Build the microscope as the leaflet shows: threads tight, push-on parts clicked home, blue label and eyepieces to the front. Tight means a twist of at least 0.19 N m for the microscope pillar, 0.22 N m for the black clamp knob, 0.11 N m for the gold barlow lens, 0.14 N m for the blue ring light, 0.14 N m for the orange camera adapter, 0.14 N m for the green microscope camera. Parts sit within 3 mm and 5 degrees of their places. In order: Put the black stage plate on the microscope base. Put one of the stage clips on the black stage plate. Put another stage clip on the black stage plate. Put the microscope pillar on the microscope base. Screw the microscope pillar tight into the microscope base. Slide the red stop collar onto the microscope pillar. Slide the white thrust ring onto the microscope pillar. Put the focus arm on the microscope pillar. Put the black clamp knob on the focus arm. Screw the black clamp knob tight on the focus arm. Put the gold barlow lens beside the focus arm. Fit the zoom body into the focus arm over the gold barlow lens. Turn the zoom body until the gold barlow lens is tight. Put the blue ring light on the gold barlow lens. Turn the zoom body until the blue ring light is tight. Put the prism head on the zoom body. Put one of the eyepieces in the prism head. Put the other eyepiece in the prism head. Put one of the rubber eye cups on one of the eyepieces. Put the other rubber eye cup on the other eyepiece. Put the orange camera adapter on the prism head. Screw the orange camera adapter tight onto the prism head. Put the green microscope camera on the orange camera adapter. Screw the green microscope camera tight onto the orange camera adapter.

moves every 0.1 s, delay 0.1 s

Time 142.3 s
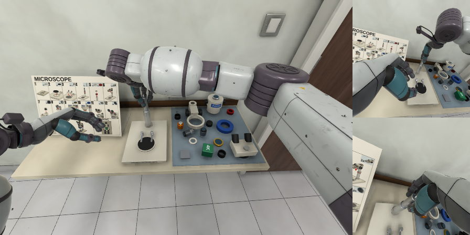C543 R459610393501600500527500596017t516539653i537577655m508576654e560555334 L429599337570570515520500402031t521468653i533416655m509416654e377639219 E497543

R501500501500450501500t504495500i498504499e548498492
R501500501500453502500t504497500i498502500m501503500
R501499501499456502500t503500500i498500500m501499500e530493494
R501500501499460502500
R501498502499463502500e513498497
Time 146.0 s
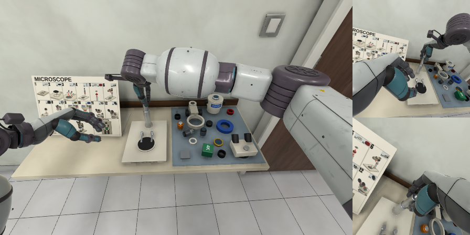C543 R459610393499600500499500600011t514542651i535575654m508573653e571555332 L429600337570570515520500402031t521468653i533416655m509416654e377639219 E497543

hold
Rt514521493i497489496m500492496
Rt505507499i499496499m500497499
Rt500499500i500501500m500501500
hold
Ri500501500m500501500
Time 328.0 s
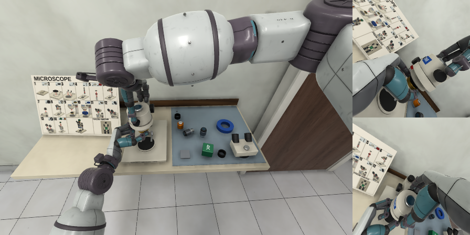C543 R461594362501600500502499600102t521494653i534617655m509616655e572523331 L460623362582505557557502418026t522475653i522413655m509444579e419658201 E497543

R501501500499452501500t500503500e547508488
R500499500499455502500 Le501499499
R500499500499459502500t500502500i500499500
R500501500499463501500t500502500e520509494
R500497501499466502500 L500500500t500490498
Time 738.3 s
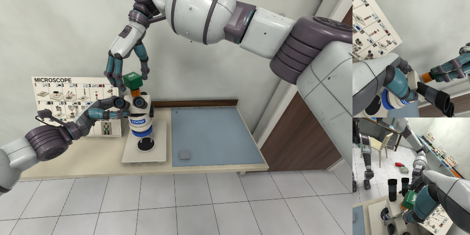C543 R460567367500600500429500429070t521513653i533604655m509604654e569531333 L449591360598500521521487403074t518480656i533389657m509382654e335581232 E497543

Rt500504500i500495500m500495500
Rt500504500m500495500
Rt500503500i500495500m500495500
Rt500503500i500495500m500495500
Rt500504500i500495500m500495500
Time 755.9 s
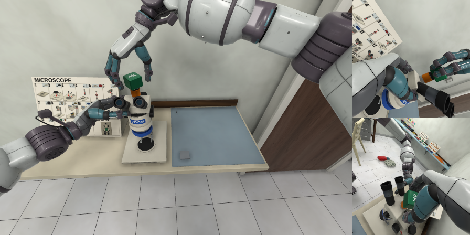C543 R460567367499600501415500448077t522509653i534607655m509607654e580529331 L449591360598500521521487403074t518480656i533389657m509382654e335581232 E497543

R498500500499484499500e478498504
R500500500499496498500
hold
hold
hold
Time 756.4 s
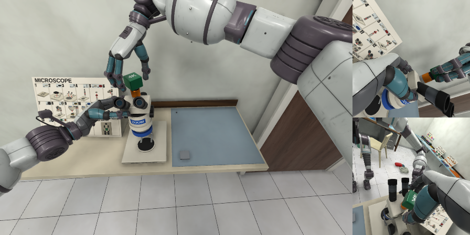C542 R460568367500600500429500430077t522509653i534607655m509607654e569531333 L449591360598500521521487403074t518480656i533389657m509382654e335581232 E497543

Rt500501500m500499500
Rt500505500i500496500m500496500
Rt500506500i500495500m500495500
Rt500505500i500495500m500495500
Rt500504500i500495500m500495500
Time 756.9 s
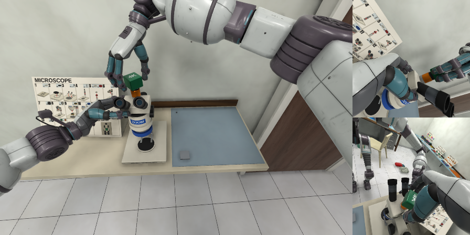C543 R460568367500600500429500430068t522514653i534603655m509603654e569530333 L450591360598500521521487403074t518480656i533389657m509382654e335581232 E497543

Rt500504500i500495500m500495500
Rt500504500i500495500m500495500
Rt500504500i500495500m500495500
Rt500504500i500495500m500495500
Rt500504500i500495500m500496500
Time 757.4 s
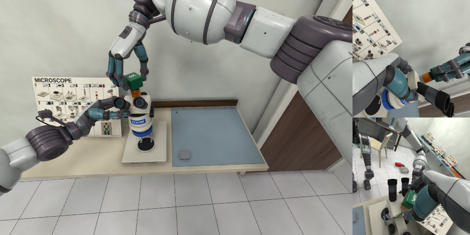C543 R460568367500600500429500430055t522519653i534595655m509595654e569530333 L450591360598500521521487403074t518480656i533389657m509382654e335581232 E497543

Rt499504500i500495500m500496500
Rt499504500i500499500m500495500
Rt500504500m500501500
Rt500504500
Rt500504500
R501501500500504500500t500502500i500497500m500498500
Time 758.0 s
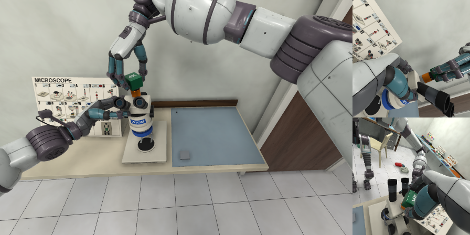C543 R460568367500600500429500430047t521525653i534592655m509593654e569530333 L450591360598500521521487403074t518480656i533389657m509382654e335581232 E497543

R500500500500511500500t501506499i500494499m500495499
R500500501500524500500t501512498i499492499m500492499
R501501501500539500500t501513497m500493498e541489490
R501500501500546501500t501514497i499492498m500492498
R501500501501544501500e540476486
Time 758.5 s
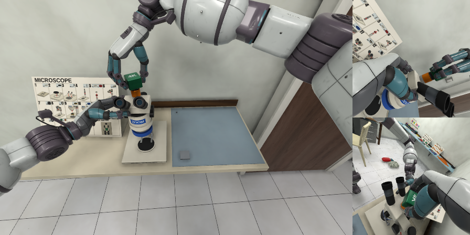C543 R460568367501600500409501458043t522527653i534591655m509591654e579528331 L450591360598500521521487403074t518480656i533389657m509382654e335581232 E497543

R501500501501541501500
R501500501501538501500i499492499e522467486
R501500501501536501500
R501499502501535501500e507462487
R501499502501535501500
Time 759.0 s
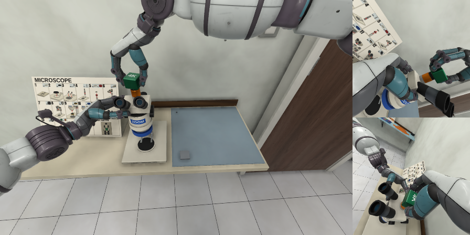C542 R460568367501600499405501532043t522527653i534590654m510591654e592512324 L450591360598500521521487403074t518480656i533389657m509382654e335581232 E497543

R501500501501535500500e492471493
R500500501501536500500
R500499501501539500500
R500499501501541500500
R500500501501544500500
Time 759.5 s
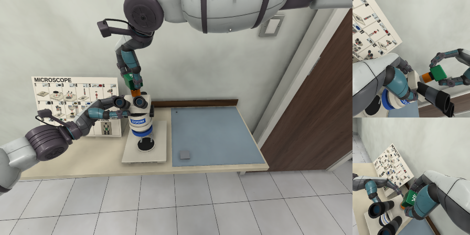C543 R460568367500600499446501584043t522527653i534590655m510591654e587497321 L450591360598500521521487403074t518480656i533389657m509382654e335581232 E497543

R500499500501548499500e453476501
R500499500501550499500e445476500
R499499500500550499500
R499499500500550499500e443490501
R500499500500548498500
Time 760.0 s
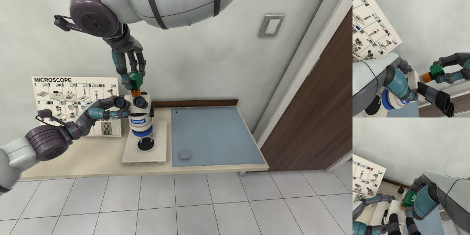C542 R460568367498600500531501595043t522526653i534590655m510590654e564487322 L450591360598500521521487403074t518480656i533389657m509382654e335581232 E497543

R500499499500532498500
hold
R501499500500502499500
hold
hold
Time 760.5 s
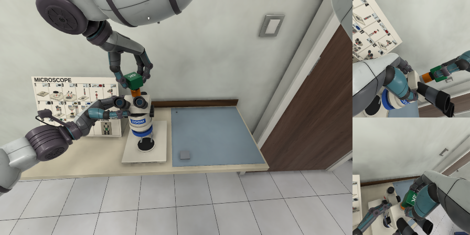C543 R460568367500600500571500570043t522526653i534589655m510590654e549487322 L450591360598500521521487403074t518480656i533389657m509382654e335581232 E497543

Rt500511498i500495499m499495499
Rt500504500i500498500m500498500
Rt500499500i500501500m501500500
Rm500501500
Ri500501500
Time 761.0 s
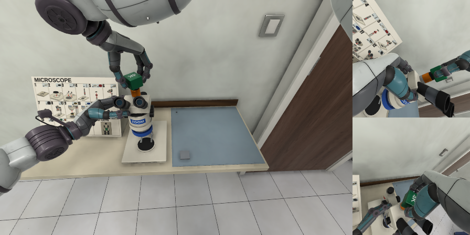C543 R460568367500600500571500570046t522524653i534591655m510591655e549487322 L450591360598500521521487403074t518480656i533389657m509382654e335581232 E497543

Rt500500499i500501500m500501500
Rt500498500i500503500m500503500
Rt500494500i500506500m500506500
Rt500491500i500509500m500509500
Rt499489500i500510500m500510500
Rt499491500i500510500m500509500
hold
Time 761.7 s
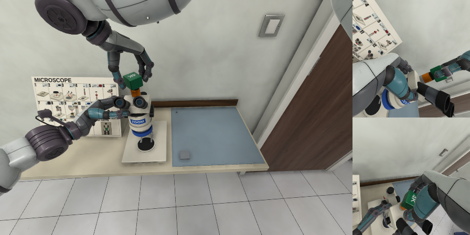C543 R460567367500600500571500570065t522515653i534601655m510601655e549487322 L450591360598500521521487403074t518480656i533389657m509382654e335581232 E497543

Rt500497500
hold
hold
R500500500500493500500
R500500500500484500500e515496498
R501500501499471500500
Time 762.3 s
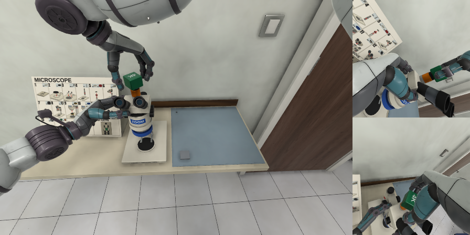C543 R460568367500600500568499573077t521509653i534607655m510606655e550487322 L450591360598500521521487403074t518480656i533390657m509382654e335581232 E497543

R501500501499458500500e544501498
R501501501500452501500
R501500501500450501500e556513498
R501501501500451501500
R501500501500452501500e549522498
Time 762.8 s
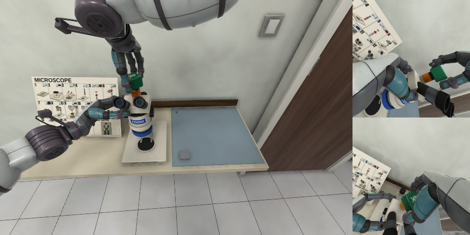C543 R460568367501600500500500600077t521509653i534607655m510606655e571489321 L449591360598500521521487403074t518480656i533389657m509382654e335581232 E497543

R501500501499456501500e539516496
R501500501499460502500e531517497
R500501501499463502500
R500501502499464501500
R500500502499465501500e512532507
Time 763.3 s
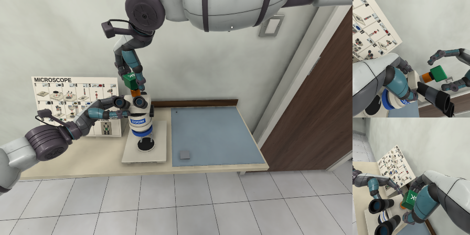C542 R460567366501600501429500570077t521509653i534607655m510606655e590498321 L450591360598500521521487403074t518480656i533389657m509382654e335581232 E497543

R500501501499466501500
R500501500499465501500
R500501501498464500500e492536512
R500501501498463500500
R499501500499460500500e475531514
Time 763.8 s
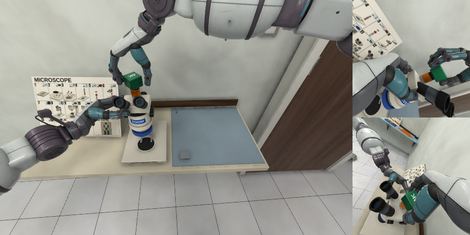C543 R460567367500600501401500512077t521509653i534607655m510606655e591517325 L449591360598500521521487403074t518480656i533389657m509382654e335581232 E497543

R499502500499457500500
R499501500498454499500e456521514
R499500500498456499500
R498500500499473499500e467503507
R499501500499490499500
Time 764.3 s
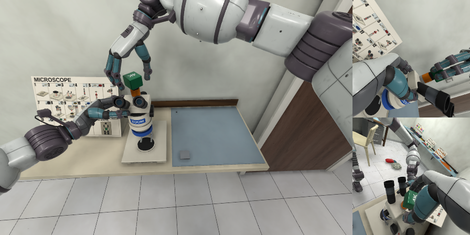C543 R460567367499600501422499438077t521509653i534607655m510606655e574530332 L450590360598500521521487403074t518480656i533390657m509382654e335581232 E497543

hold
hold
R499500500500500499500
R499500500
hold
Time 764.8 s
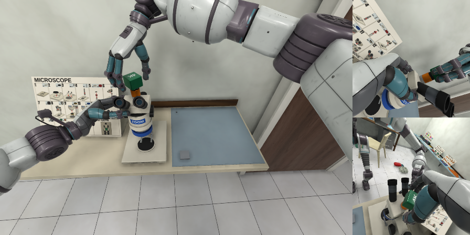C543 R460568367500600500428500431077t521509653i534607655m510606655e570530333 L449591360598500521521487403074t518480656i533389657m509382654e335581232 E497543

Rt500502500m499499500
Rt500505500i500497500m499496500
Rt500506500i500495500m500495500
Rt500505500m500495500
Rt500504500i500495500m500495500
Rt500504500i500495500m500495500
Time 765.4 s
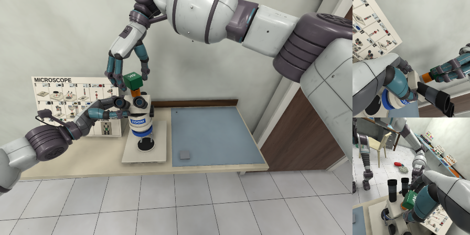C543 R460567367500600500428500431067t521515653i534603655m509602655e570529333 L450591360598500521521487403074t518480656i533389657m509382654e335581232 E497543

Rt500504500i500495500m500495500
Rt500504500i500495500m500494500
Rt500504500i500495500m500494500
Rt500504500i500495500m500494500
Rt500504500i500494500m500494500
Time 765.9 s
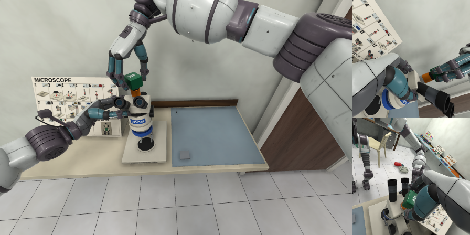C543 R460567367500600500428500431053t521520653i534595655m509593655e570529333 L450591360598500521521487403074t518480656i533389657m509382654e335581232 E497543

Rt500504500i500494500m500500499
Rt500504500i500494500
Rt500504500i500500499
Ri499497499m500496499
Rt500507499i499494499m500493499
Rt501512498i499490499m500491499
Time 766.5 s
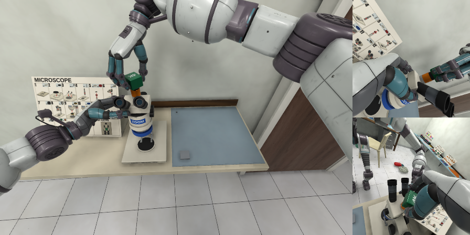C543 R460567367500600500428500431045t521525653i534590655m509591654e570529333 L450591360598500521521487403074t518480656i533389657m509382654e335581232 E497543

R500501501500504500500
R500501501500510500500t501513497i499491498m500492498
R501501501500522500500e524495495
R501501502500538500500
R502500502501545500500e543481487
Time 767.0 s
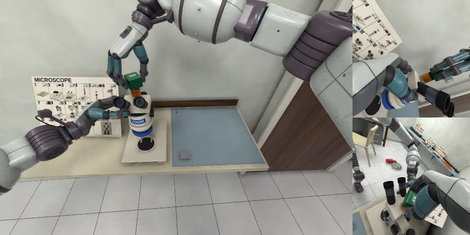C543 R460567367501600500413501451043t522526653i534588655m510589654e575528332 L450591360598500521521487403074t518480656i533389657m509382654e335581232 E497543

R502500501501544501500e538472485
R501500501501541502500
R501500502501538502500
R501500501500536501500e512462486
R501500501500536500500
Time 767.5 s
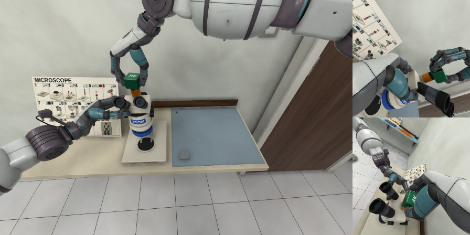C542 R460568367500600500403500525043t522526653i534589654m510589654e591515325 L450591360598500521521487403074t518480656i533389657m509382654e335581232 E497543

R501500501501535500500
R501500501501535500500e495472492
R502500501501536500500e491491500
R501500501501539500500e483495504
R501500501501542500500
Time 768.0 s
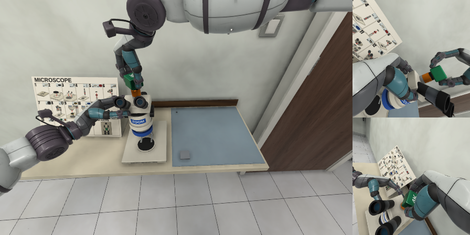C542 R460568367500600499439500579043t522526653i534589654m510589654e590500321 L450591360598500521521487403074t518480656i533389657m509382654e335581232 E497543

R500500500501546499500e462477502
R500500499501549499500
R500500499501550499500e447480502
R500500499500550499500e444483501
R500500499500550499500
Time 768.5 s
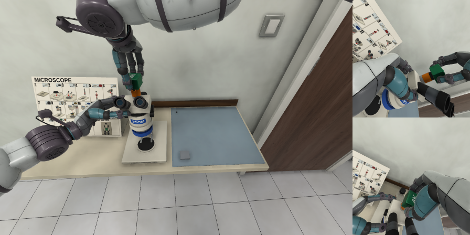C543 R460568367498600500523501597043t522526653i534589654m510589654e570491323 L450591360598500521521487403074t518480656i533390657m509382654e335581232 E497543

R499499499500547498500e447498502
R499499499500531498500
R499500498500513498500
R500499498499503499500
R500499499
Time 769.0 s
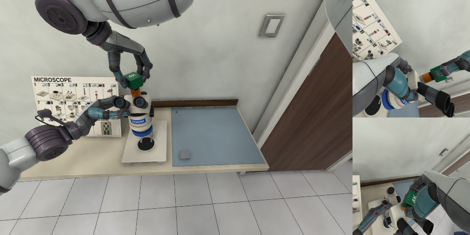C543 R460568367500600501572500570043t522526653i534589654m510589654e550489323 L450591360598500521521487403074t518480656i533390657m509382654e335581232 E497543

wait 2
Rt500507499i500496499m499496499
Rt500501500i500499500m500499500
Rt500499500i500501500m500501500
R500500499
Rt500499500i500501500m500501500
Rt500499500
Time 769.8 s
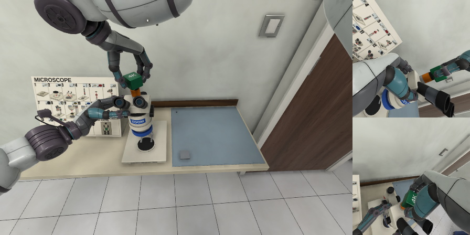C543 R460567367500600500572500570047t522524653i534591655m510592655e550490323 L449591360598500521521487403074t518480656i533390657m509382654e335580232 E497543

Rt500495500i500504500m500504500
Rt499492500i499510499m500509499
Rt499490500i499512499m500511499
Rt499489500i500511500m499511500
Rt500493500
hold
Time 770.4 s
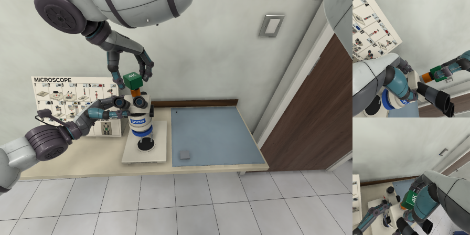C543 R460567367500600500571500570070t521513653i534604654m509603654e550490323 L449591360598500521521487403074t518480656i533389657m509382654e335580232 E497543

Rm500501500
hold
R500500500500496500500
R500500500500489500500e510496498
R500500501500478500500
R500500501500466500500e535499498
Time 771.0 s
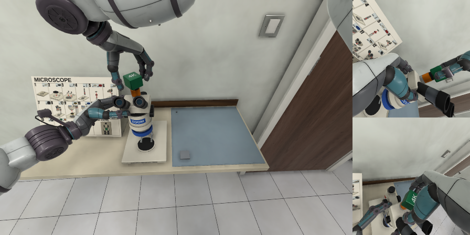C543 R460567366500600500566500575077t522509653i534606654m509607654e552489323 L450591360598500521521487403074t518480656i533390657m509382654e335580232 E497543

R501500501500457500500
R501500501500453501500e553509498
R501501501500453501500
R501500501500453501500e552518497
R501501501499454501500
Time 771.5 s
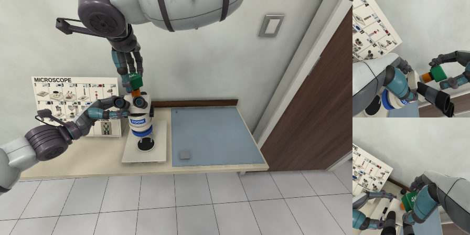C543 R460567367501600500495500600077t522509653i534606654m509607654e573492322 L449591360598500521521487403074t518480656i533389657m509382654e335580232 E497543

R501500501499457501500e538520497
R501501501499463502500e527515497
R500500501500478502500
R500500501500492502500
hold
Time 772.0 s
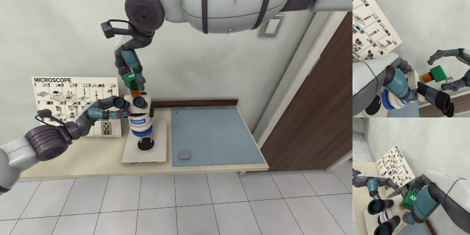C543 R460567367501600501433500574077t522509653i534606654m509607654e589500321 L449591360598500521521487403074t518480656i533389657m509382654e335580232 E497543

hold
Rt500502500i500499500
Rt500505500i500496500m500496500
Rt500506500i500495500m500495500
Rt500505500i500495500m500495500
Rt500505500i500495500m500495500
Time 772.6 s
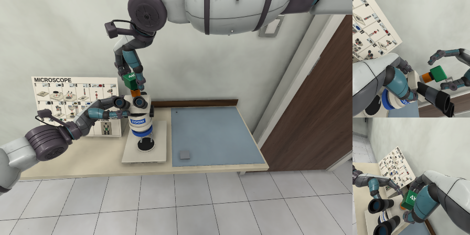C543 R460568367500600500432499573069t522513653i534603654m509604654e590501321 L449591360598500521521487403074t518480656i533389657m509382654e335581232 E497543

Ri500495500m500495500
Rt500504500i500495500m500495500
Rt500503500i500495500m500495500
Rt500504500i500495500m500495500
Ri500495500m500495500
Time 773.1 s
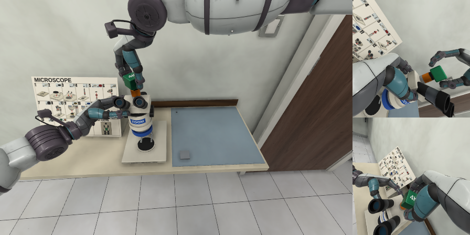C543 R460568367500600500432499573056t522519653i534595655m509596654e590501321 L449591360598500521521487403074t518480656i533389657m509382654e335581232 E497543

Rt499504500i500495500m500495500
Ri500495500m500495500
Rt500504500i500495500m501500500
Rt500504500i500501500m500501500
Rt500503500i499498500m500497499
Rt501508499i499495499m499494499
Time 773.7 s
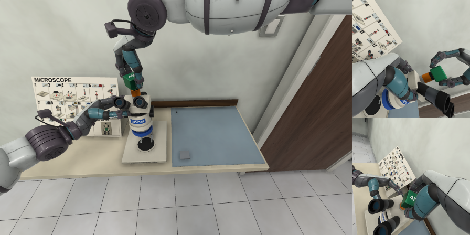C543 R460567367500600500432499573046t521524653i534590655m509592655e590501321 L450591360598500521521487403074t518480656i533389657m509382654e335581232 E497543

Rt501513498i499491498m500492498
R500501500500503500500
R500500500500509500500t501514498i499491499m500492498
R500500500500520500500i499492499e486483498
R500500500500532500500
R499500499500538500500
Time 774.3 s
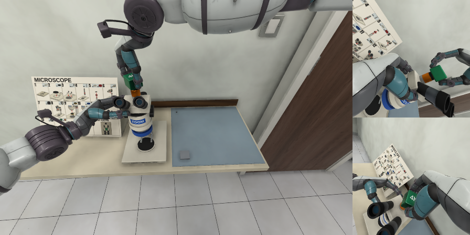C543 R460567367499600500444500583043t521525653i534588655m509589654e588498321 L449591360598500521521487403074t518480656i533390657m509382654e335581232 E497543

R499500499500540500500e462479501
R500500500500530499500
R499500499501515499500
R500500500
R501500500500501499500t506514498m499491498
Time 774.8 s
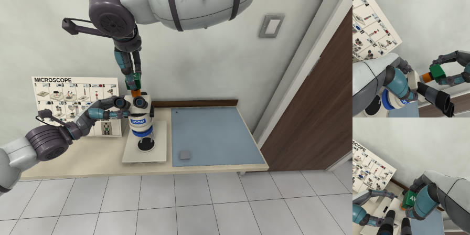C543 R460568367499600500496500600043t518525653i534587655m510590655e575490321 L450591360598500521521487403074t518480656i533389657m509382654e335581232 E497543

hold
hold
R500500500500504500500t506517497i499492498m499490497
R500500500500507500500t506518496i499491498m499489497
R500500500500507500500t506519496
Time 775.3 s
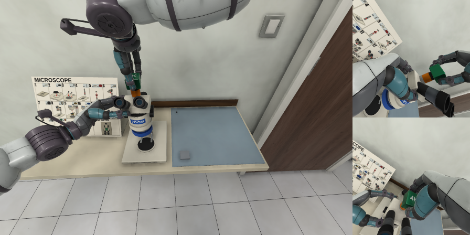C543 R460568367500600500498500600043t519525653i534587655m509590655e573489321 L449591360598500521521487403074t518480656i533389657m509382654e335580232 E497543

R500500500500507500500
R500500500500505500500
R500500500500503500500
Rt508519497
hold
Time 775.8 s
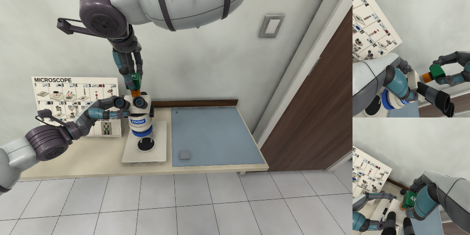C543 R460568367500600500506500600042t518525653i534587655m509590655e571489321 L450591360598500521521487403074t518480656i533389657m509382654e335580232 E497543

hold
Rt505510499i499496499m499494499
Rt500500499i500500501m500499500
Rt500499500i500501500m500501500
hold
Rt501500500i500501499m500501499
Rt500499500i500501500m500501500
Rt501495500i500505500m500504500
Rt502492500i500510500m499508500
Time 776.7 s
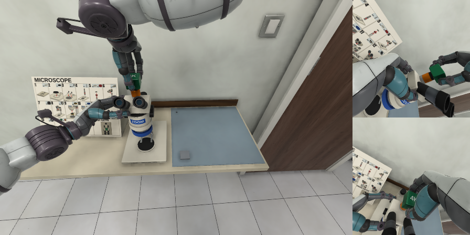C543 R460568367500600500507500600047t518523653i534589655m510593655e570489321 L449591360598500521521487403074t518480656i533389657m509382654e335580232 E497543

R500500500t503491500i500512500m499510499
Rt502491500i500511500m500510499
Ri500508500m500506500
Rt501496500
hold
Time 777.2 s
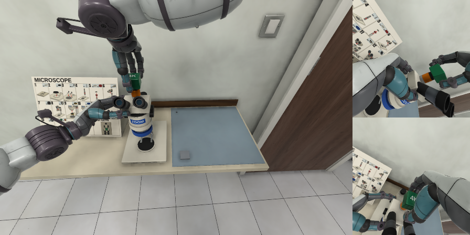C543 R460568367500600500508500600073t520511653i534604655m509606654e570489321 L449591360598500521521487403074t518480656i533389657m509382654e335580232 E497543

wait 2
R500500500
R500499500
R500498500
R500492500e498494497
R500483500e500489494
R501476500e500487493
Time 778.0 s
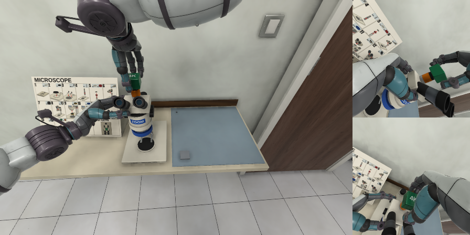C543 R460566367500600500508500600076t521510653i534606655m509606655e570488321 L449591360598500521521487403074t518480656i533389657m509382654e335580232 E497543

R502474500
R510477499500497500500
R524483498499494500500
R537489496499491500500
R543495495500489500500e551505486
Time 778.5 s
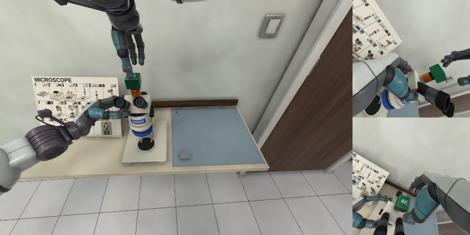C543 R465554366500600500503500600076t521510653i534606655m509606655e578483317 L450591360598500521521487403074t518480656i533389657m509382654e335580232 E497543

R545498495500488500500e554507483
R545499495499488500500e554511482
R545499496499488500500e553514480
R545499496499489500500e551515478
R535500496499491500500
